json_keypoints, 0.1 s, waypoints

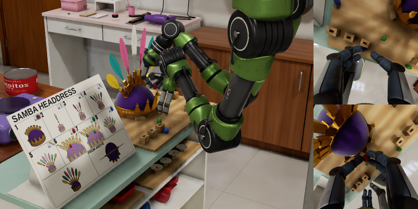R 584 -275 150, 7 -15 -99, -79 -61 3, 9, tips 0 -14 145, 12 11 147, -12 13 147. L 489 -160 105, 20 3 -98, 14 -99 0, 21, tips 0 20 145, 12 -18 147, -12 -19 147. Base. Camera -159 1366 816, 38 -84 -39, -91 -41 0
{"right": {"points": [575.1, -256.6, 268.5, 595.6, -266.1, 149.7, 572.6, -283.8, 150.7], "thumb": [0.0, -14.0, 144.9], "index": [11.5, 11.3, 146.6], "middle": [-11.5, 13.1, 146.9]}, "left": {"points": [464.9, -162.9, 222.8, 492.2, -180.0, 105.4, 486.5, -139.1, 105.4], "thumb": [0.0, 19.7, 145.3], "index": [11.5, -18.5, 146.8], "middle": [-11.5, -18.8, 146.6]}, "base": [0.0, 0.0, 0.000]}

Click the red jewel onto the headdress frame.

{"right": {"points": [572.8, -257.7, 251.7, 589.8, -270.3, 133.2, 573.9, -282.4, 133.9], "thumb": [0.0, -7.8, 143.1], "index": [11.5, 7.2, 145.2], "middle": [-11.5, 7.0, 144.8]}, "left": {"points": [465.0, -163.3, 222.8, 492.2, -180.4, 105.3, 486.5, -139.6, 105.3], "index": [11.5, -18.6, 146.8], "middle": [-11.5, -18.9, 146.6]}, "base": [0.6, -0.3, 0.000]}
